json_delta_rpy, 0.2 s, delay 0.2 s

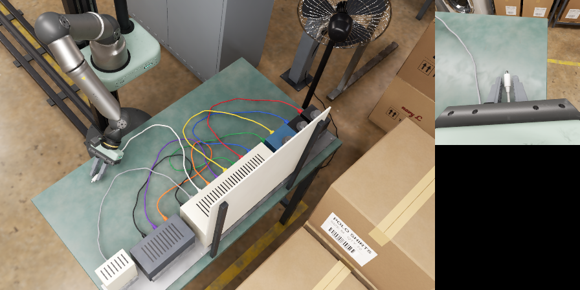R 446 -357 918, 18 -70 -69, -97 -25 0, 20. Camera 1180 -584 2336, -33 39 -86, 68 73 7

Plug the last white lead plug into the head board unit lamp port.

{"arm": {"grip": 0.00}}
